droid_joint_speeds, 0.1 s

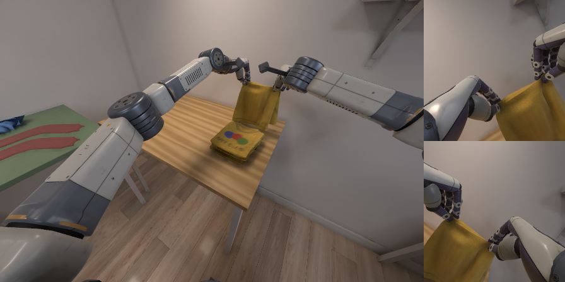R joints 102 34 -88 86 36 -64 80, 762 -157 245, 57 6 -82, 81 -22 54, 1, tips 16 41 124, 22 54 127, 5 58 125, -12 49 121, -28 50 109. L joints 96 6 -74 37 96 -35 -8, 824 -35 248, 36 -43 -83, -72 44 -54, 0, tips 16 -38 124, 22 -53 126, 6 -54 126, -13 -47 122, -28 -49 109. Torso joints 533. Base. Head 9 40. Camera 134 13 454, 76 12 -64, 16 -99 0

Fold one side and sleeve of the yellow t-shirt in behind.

[-0.03, 0.04, 0.01, 0.21, -0.08, -0.13, 0.12, 1.00, 0.000, 0.000, 0.000, 0.000, 0.000, 0.000, 0.000, 0.000, 0.000, 0.000, 0.000, 0.000, 0.000, 0.000, 0.000, 0.01, 0.26, -0.19, 0.52, -0.25, 0.01, 0.49, 1.00, 0.000, 0.000, 0.000, 0.000, 0.000, 0.000, 0.000, 0.000, 0.000, 0.000, 0.000, 0.000, 0.000, 0.000, 0.000, 0.000, 0.000, 0.000, 0.00, 0.00, 0.00]
